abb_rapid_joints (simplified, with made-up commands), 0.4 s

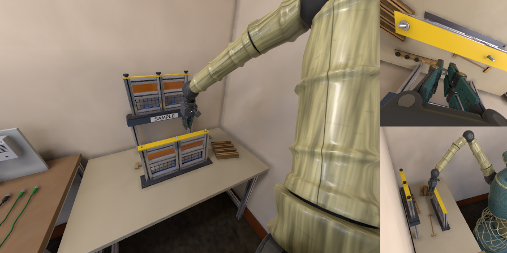R joints 160 27 3 109 141 42 23, 720 -379 300, 23 -2 -97, 8 100 0, 13. Torso joints 555. Base. Head -31 30. Camera 128 -48 679, 74 -44 -50, -51 -86 0
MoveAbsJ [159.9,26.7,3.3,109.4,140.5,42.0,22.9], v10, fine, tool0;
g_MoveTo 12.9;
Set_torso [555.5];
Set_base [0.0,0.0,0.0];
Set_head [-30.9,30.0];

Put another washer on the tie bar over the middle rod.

MoveAbsJ [164.3,24.3,7.2,117.0,139.3,42.2,31.2], v300, fine, tool0;
g_MoveTo 6.8;
Set_torso [554.6];
